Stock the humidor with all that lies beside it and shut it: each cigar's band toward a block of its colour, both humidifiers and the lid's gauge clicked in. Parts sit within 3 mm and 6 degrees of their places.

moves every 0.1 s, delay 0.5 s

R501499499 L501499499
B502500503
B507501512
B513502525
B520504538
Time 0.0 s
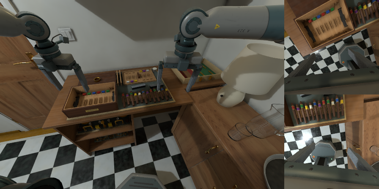C545 R537584342500600500600500492128e617516313 L415587345500600500600500492128e361494284 E505545

B527505549
B533507558
B537508567
B540509574
B542509578
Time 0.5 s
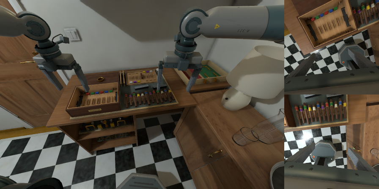C545 R537584342500600500600500492128e618516311 L415587346500600500600500492128e362494286 E505545

B543509580
B543510581
L500499498 B542510580
B540509576
B537508570
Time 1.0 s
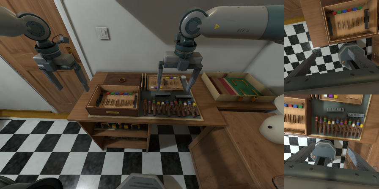C545 R537584342500600500600500492128e619516307 L415587345500600500600500492128e363494285 E505545

B533507562
B528505552
B522504541
B516503529
B509501517
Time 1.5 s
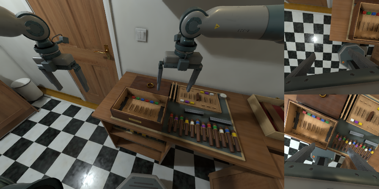C545 R537584342500600500600500492128e619515307 L415587345500600500600500492128e363494284 E505545

hold
hold
hold
hold
hold
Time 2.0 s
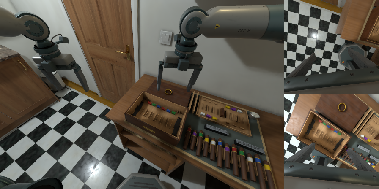C546 R537584341500600500600500492128e618515311 L415587345500600500600500492128e362494283 E505545

hold
hold
hold
E499500
E484502
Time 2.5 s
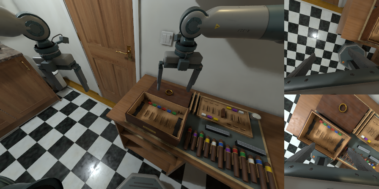C545 R537584342500600500600500492128e617516313 L415587345500600500600500492128e361494284 E505545

E455505
E420510
E391513
L501499499 E378515
E383514
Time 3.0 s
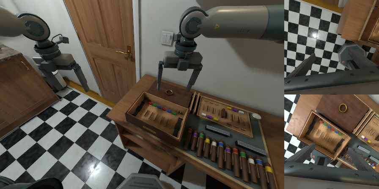C545 R536584342500600500600500492128e616516313 L415587345500600500600500492128e361494283 E504545

E406511
E442507
hold
hold
hold
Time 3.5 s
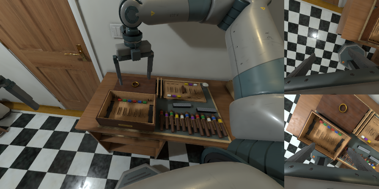C549 R484583348500600500593500537128e568515357 L373586297500600500593500537128e352493218 E478549

hold
hold
hold
R512510501500503500460
R524523503500507500460
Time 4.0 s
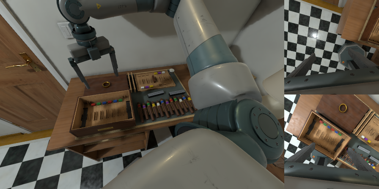C550 R454582340500600500580500560128e533514371 L361585262500600500580500560128e361493180 E463550

R541539506500512500460
R552549508500515500460
R560556509500518500460e554531509
R562558509500518500466
R562559508500519500500
R560560508500518500500
R552564506500516500500
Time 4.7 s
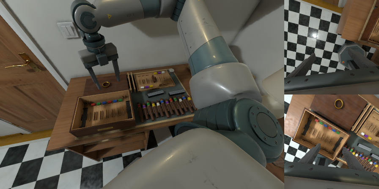C550 R462590341500600500585500553071e539517373 L361585262500600500580500560128e361493180 E463550

R541567505500512500500e537540498
R525561502500507500500
R512549501
R504530500
hold
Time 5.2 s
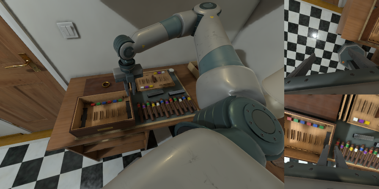C550 R486615345500600500596500529022e562532375 L360585262500600500580500560128e361493180 E463550

R501504499
R501500499
hold
hold
hold
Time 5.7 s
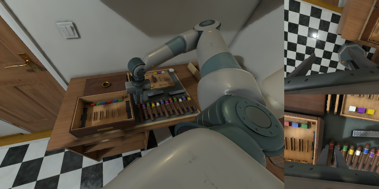C550 R495637346500600500598500521022e571546375 L360585262500600500580500560128e361493180 E463550

hold
R501498499
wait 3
R500511499
R500522499
R500528499
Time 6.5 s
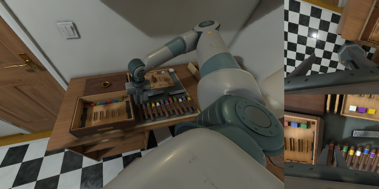C550 R495637346500600500598500521022e571547375 L360585262500600500580500560128e361493180 E463550

R500524500
R500515499
hold
hold
hold
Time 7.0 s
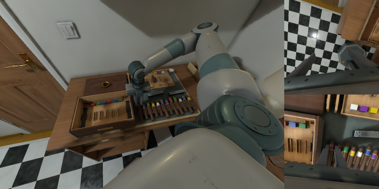C550 R495641346500600500598500521022e571548375 L360585262500600500580500560128e361493180 E463550

hold
R501499500500500500497
R501499500500500500496
R501499500500501500497
hold
R501492499e499493501
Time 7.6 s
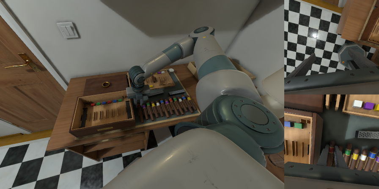C550 R494646346500600500598500521022e570552376 L360585262500600500580500560128e361493180 E463550

R501479499e501486500 Le499501503
R500461499e504477499
R499443499e507469498
R489438497e494465499
R473444496e475467503
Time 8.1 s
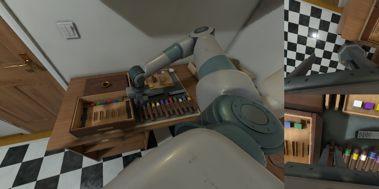C550 R494646346500600500598500520018e570552376 L360585262500600500580500560128e361493180 E463550

R454462493e450476507
R437478492e430483508
R427493490e419491506
R423500489e417497502
R423507488e417504497
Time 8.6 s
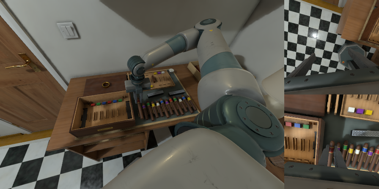C550 R494631346500600500598500520018e571543375 L360586262500600500580500560128e360493180 E463550

R425513489e421509493
R426519489
R426523490
R428525491
R430526491
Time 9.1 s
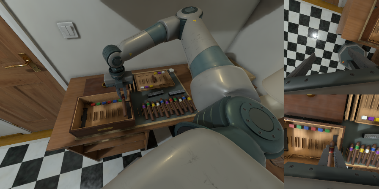C550 R469621343501600500598499520018e545535377 L360585262500600500580500560128e361493180 E463550

R441526493
R457525495
R476520498
R490513499
hold
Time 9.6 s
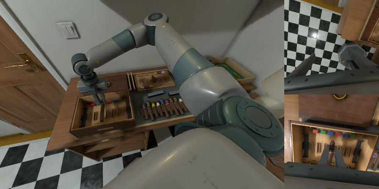C550 R438628339501600499598499520018e513541373 L361585262500600500580500560128e361493180 E463550

R501501500500499501500
hold
hold
hold
hold
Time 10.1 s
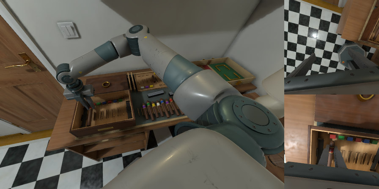C550 R421638337501600500598499520018e497548367 L361585262500600500580500560128e361493180 E463550

hold
R502499500
hold
R502499500
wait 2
R502506500
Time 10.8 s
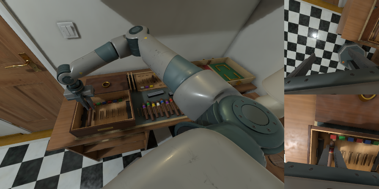C550 R421638337500600500598500521018e497549367 L361585262500600500580500560128e361493180 E463550

R502512500
R502515500
R501513499
R501508499
hold
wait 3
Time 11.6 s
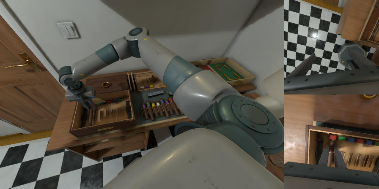C550 R421641337500600500598500521018e497551367 L361585262500600500580500560128e361493180 E463550

R501499500500500500504
hold
R502491500e499493500
R502478500e500485500
R514467502
R536464505
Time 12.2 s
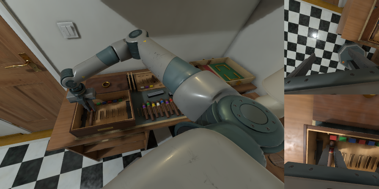C550 R421644337500600500598500521018e497552367 L361585262500600500580500560128e361493180 E463550

R558468508
R572472510
R578476511500500500500
R580478510e573484516
R580479510e577484512
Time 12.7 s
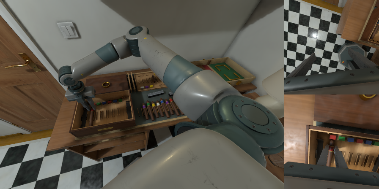C550 R422639337500600500598500521022e498548367 L361586262500600500580500560128e361493180 E463550

R581479510e579485507
R581482510e583491503
R582488511e585496498
R582499511e585505493
R581511511e584512488
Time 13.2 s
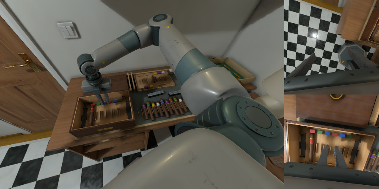C550 R448627341499600500598501521022e524540376 L361586262500600500580500560128e361493180 E463550

R577522510
R573531509
R560535507
R543534504
R524526502
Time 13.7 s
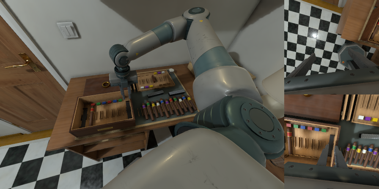C550 R481621346499600500598501521022e559536377 L361585262500600500580500560128e361493180 E463550

R511515501
R503506500
hold
hold
hold
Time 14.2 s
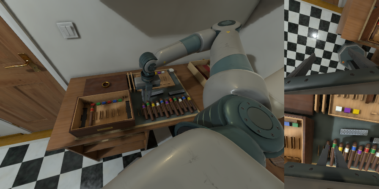C550 R508633349499600500598501521022e588545369 L360585262500600500580500560128e360493180 E463550

hold
hold
hold
R499499499
hold
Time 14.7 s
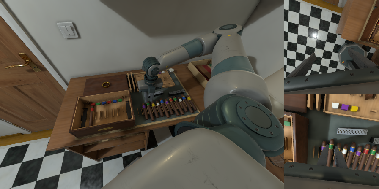C550 R511637350500600500598500521022e591548368 L360585262500600500580500560128e361493180 E463550

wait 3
R500511499
R499522499500499500500
R499528499e491510505
R500524499
R500515500
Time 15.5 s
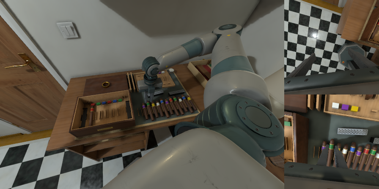C550 R510637350500600500598500521022e590548368 L360585262500600500580500560128e361493180 E463550

hold
hold
hold
hold
hold
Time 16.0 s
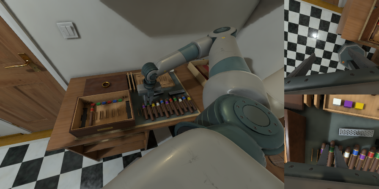C550 R510645350500600500598500521021e588551369 L360585262500600500580500560128e360493180 E463550

hold
R501499499500500500497
hold
R500499499500500500497
hold
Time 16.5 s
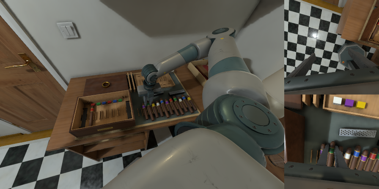C550 R510646350500600500598500521022e588551370 L360585262500600500580500560128e361493180 E463550

R500497499
R500486499
R497472499
R485458497
R470450495e472474511
R454448493e452469516
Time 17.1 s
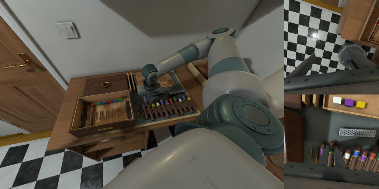C550 R510646350500600500598500522018e588551370 L360585262500600500580500560128e360493180 E463550

R443451492e437468517
R436462491e429474516
R430473490e422478513
R427488489
R426499489500501501500
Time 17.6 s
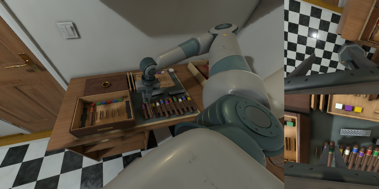C550 R506635349500600500598500521018e585547371 L360585262500600500580500560128e360493181 E463550

R426510488
R426518489
R426524489e422516493
R427525490e423517488
R429525490
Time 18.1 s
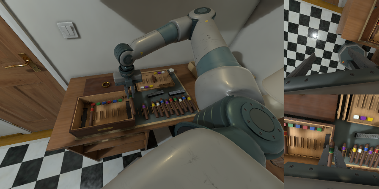C550 R480620346501600500598499521018e557535377 L360585262500600500580500560128e361493180 E463550

R434525491
R451526493
R469525497
R487518500
R496510501
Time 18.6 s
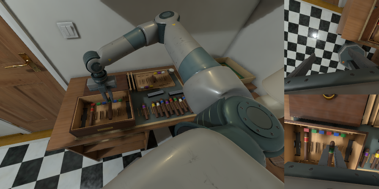C550 R449627341501600500598499521018e524540375 L361585262500600500580500560128e361493180 E463550

R501503500
hold
hold
hold
hold
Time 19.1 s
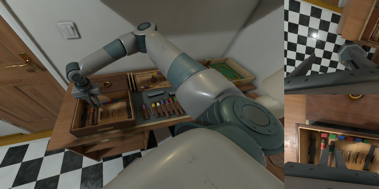C550 R430638339501600500598499521018e505547370 L361586262500600500580500560128e361493180 E463550

hold
R502499501
hold
hold
R502499500
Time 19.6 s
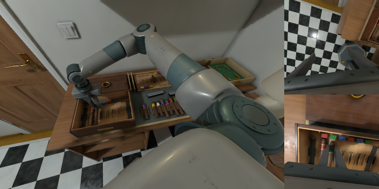C550 R429639339500600500598500521018e505548370 L361586262500600500580500560128e361493180 E463550

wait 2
R502505500
R502511499
R502515499
R501514499
R501509500
R501504500
hold
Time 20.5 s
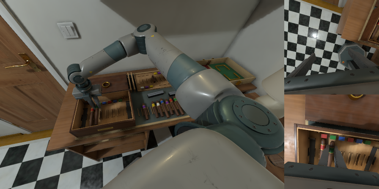C550 R429640339500600500598500521018e505548371 L361586262500600500580500560128e361493180 E463550

hold
R501499500500500500504
hold
R501497500
R502485500
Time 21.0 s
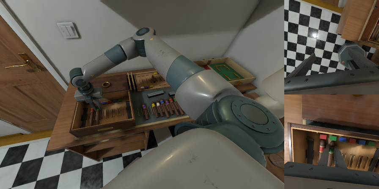C550 R429644339500600500598500521018e505552370 L361586262500600500580500560128e361493180 E463550

R506471500
R524463503e523474508
R546463506
R565467509
R576471511
R579474511
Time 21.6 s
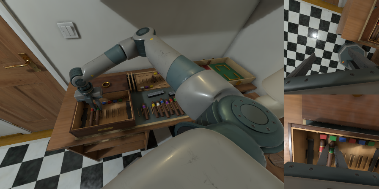C550 R429643339500600500598500521022e505551370 L361586262500600500580500560128e361493180 E463550

R580476511e579484508
R580479510
R581483511
R582492511
R583501512e589508488
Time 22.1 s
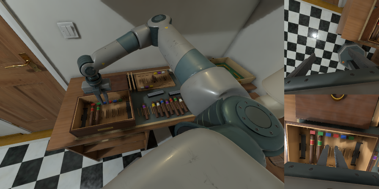C550 R447629342499600500598501521022e523541376 L361585262500600500580500560128e361493180 E463550

R582509512e589512482
R581515511e586516475
R581519510e587520468
R580521510e585524461
R578521511e582522455
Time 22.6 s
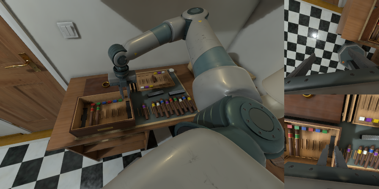C550 R479621347499600500598501521022e558536377 L361585262500600500580500560128e361493180 E463550

R574522510
R557522507
R538522504
R519516502
hold
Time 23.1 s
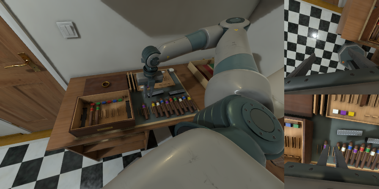C550 R512626351499600500598501521022e595543366 L360585262500600500580500560128e361493180 E463550

hold
hold
hold
hold
hold
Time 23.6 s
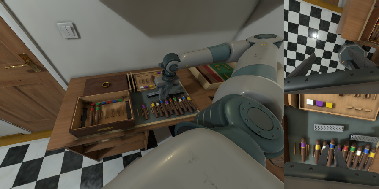C550 R534636355499600499598501521022e617550351 L360585262500600500580500560128e360493181 E463550

R499499499
R498499499
hold
hold
hold
hold
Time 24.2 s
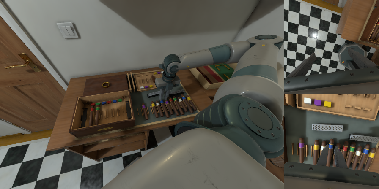C550 R535637355500600500598500521022e618551350 L360585262500600500580500560128e360493181 E463550

R500511498
R499522498500499500500
R499528498
R500524499
R501515499
hold
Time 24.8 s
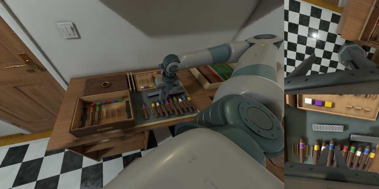C550 R534637355500600500598500521022e617551351 L360585262500600500580500560128e360493181 E463550

R499504499
hold
hold
hold
hold
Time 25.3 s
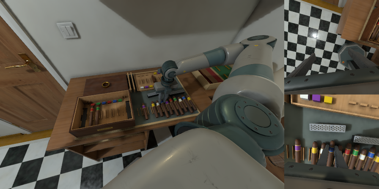C550 R534645355500600500598500521022e615552352 L360585262500600500580500560128e360493181 E463550

R501499499501500500497
R500499499501500500496
R500499499500500500497
hold
R500493499
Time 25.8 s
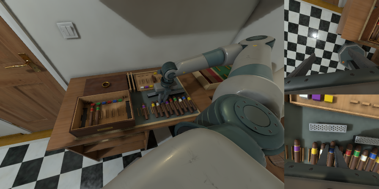C550 R534646355500600500598500521022e615553353 L360585262500600500580500560128e360493181 E463550

R500480499
R492466498
R477456495
R458455493e459479530
R441461491
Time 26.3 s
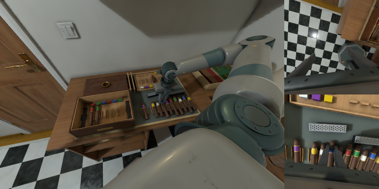C550 R534646355500600500598500521018e615553353 L360585262500600500580500560128e360493181 E463550

R430467490
R426472488
R425473487e415475536
R425473487e413473528
R424477487500501501500
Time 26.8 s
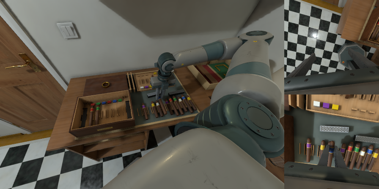C550 R525632354500600500598500521018e611549356 L360585262500600500580500560128e360493181 E463550

R423485487
R423497488
R424511488e414501506
R425521488
R426527488
